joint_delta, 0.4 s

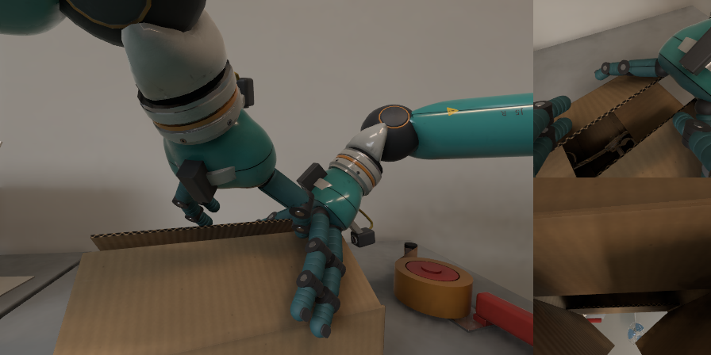R joints 47 80 -35 117 -68 50 44, 439 -174 110, 13 72 -68, -98 18 -1, 126, tips 0 -103 125, 12 103 128, -12 101 129. L joints 104 29 -76 115 -138 71 -22, 445 -163 171, 54 -50 -67, -73 -68 -8, 97, tips 0 58 146, 12 -57 147, -12 -57 147. Torso joints 441. Base. Camera 185 -43 245, 88 -47 -9, -47 -88 0

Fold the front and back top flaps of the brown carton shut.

R478578551497576546463500t500501500i500499500m500501499 L457480465482439483512501t500500500i500500500m500500500 B500500500
